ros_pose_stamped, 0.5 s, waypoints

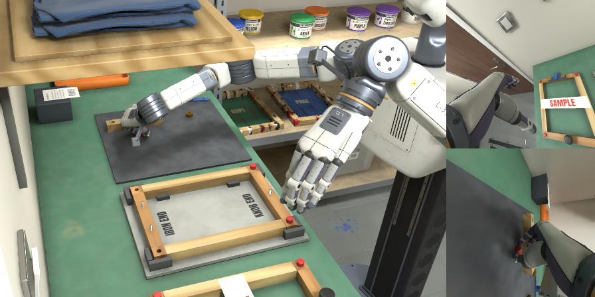R 570 -584 23, -46 -34 -82, 59 -81 0, 9, tips 15 30 125, 15 65 126, 6 43 74, -10 40 66, -21 39 59. L 611 255 412, 0 0 -100, -97 -24 0, 96, tips 15 12 123, 21 -106 124, 4 -106 125, -13 -107 122, -28 -104 102. Base. Camera 1096 750 924, -44 -70 -56, -86 50 5
right_pose: {position: {x: 0.5702, y: -0.5845, z: 0.0228}, orientation: {x: 0.906, y: 0.298, z: -0.285, w: 0.094}}
right_gripper: {position: 0.0091}
right_thumb: {thumb_x: 0.0153, thumb_y: 0.0299, thumb_z: 0.1246}
right_index: {index_x: 0.0154, index_y: 0.0649, index_z: 0.1256}
right_middle: {middle_x: 0.0064, middle_y: 0.0431, middle_z: 0.0740}
right_ring: {ring_x: -0.0098, ring_y: 0.0401, ring_z: 0.0659}
right_little: {little_x: -0.0213, little_y: 0.0394, little_z: 0.0592}
left_pose: {position: {x: 0.6113, y: 0.2546, z: 0.4117}, orientation: {x: 0.786, y: -0.618, z: 0.002, w: 0.000}}
left_gripper: {position: 0.0960}
left_thumb: {thumb_x: 0.0151, thumb_y: 0.0120, thumb_z: 0.1231}
left_index: {index_x: 0.0211, index_y: -0.1057, index_z: 0.1242}
left_middle: {middle_x: 0.0040, middle_y: -0.1062, middle_z: 0.1253}
left_ring: {ring_x: -0.0125, ring_y: -0.1069, ring_z: 0.1215}
left_little: {little_x: -0.0281, little_y: -0.1044, little_z: 0.1022}
base: {forward: 0.0000, left: 0.0000, turn_left: 0.000}

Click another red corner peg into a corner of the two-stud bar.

right_pose: {position: {x: 0.5702, y: -0.5845, z: 0.0230}, orientation: {x: 0.906, y: 0.297, z: -0.285, w: 0.094}}
right_gripper: {position: 0.0000}
right_thumb: {thumb_x: 0.0158, thumb_y: 0.0404, thumb_z: 0.1221}
right_index: {index_x: 0.0164, index_y: 0.0538, index_z: 0.1233}
right_middle: {middle_x: 0.0064, middle_y: 0.0431, middle_z: 0.0720}
right_ring: {ring_x: -0.0098, ring_y: 0.0401, ring_z: 0.0658}
right_little: {little_x: -0.0211, little_y: 0.0394, little_z: 0.0592}
left_pose: {position: {x: 0.6115, y: 0.2546, z: 0.4116}, orientation: {x: 0.782, y: -0.623, z: 0.002, w: 0.000}}
